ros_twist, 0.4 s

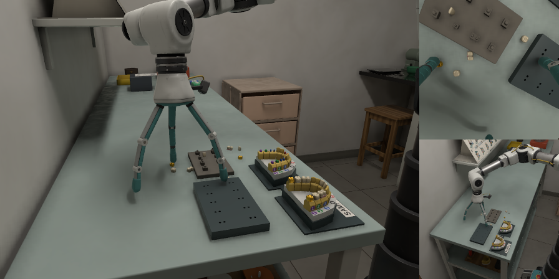R 584 -38 27, 0 11 -99, -7 99 11, 175, tips 0 -97 199, 84 48 200, -84 49 199. Base. Camera 606 518 311, -15 -92 -36, -99 16 -1

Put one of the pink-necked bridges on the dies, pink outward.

twist: {linear: {x: 0.031, y: 0.034, z: 0.002}, angular: {x: 0.00, y: 0.00, z: 0.00}}
gripper: {position: 0.175}
thumb: {thumb_x: 0.000, thumb_y: 0.000, thumb_z: 0.000}
index: {index_x: 0.000, index_y: 0.000, index_z: 0.000}
middle: {middle_x: 0.000, middle_y: 0.000, middle_z: 0.000}
cmd_vel: {linear: {x: 0.000, y: 0.000}, angular: {z: 0.000}}
